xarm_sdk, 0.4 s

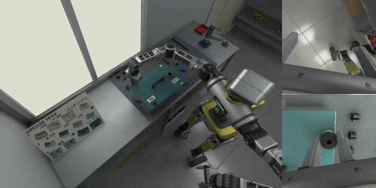R 466 -438 188, 0 0 -100, 55 -84 0, 28. L 382 291 263, 24 -19 -95, -43 -90 7, 110. Base. Camera 687 235 1219, -20 -47 -86, -93 36 1
right.set_servo_cartesian([466.2, -438.4, 188.4, 180.0, 0.0, 33.0])
right.set_gripper_position(214)
left.set_servo_cartesian([381.7, 291.3, 263.1, 175.7, -17.6, -24.3])
left.set_gripper_position(850)
base.move(0.0, 0.0, 0.0)

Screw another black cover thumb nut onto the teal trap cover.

right.set_servo_cartesian([465.1, -437.9, 186.6, 180.0, 0.0, -15.8])
right.set_gripper_position(137)
left.set_servo_cartesian([381.5, 291.2, 263.2, 175.7, -17.6, -24.3])
base.move(-0.1, 0.0, 0.0)
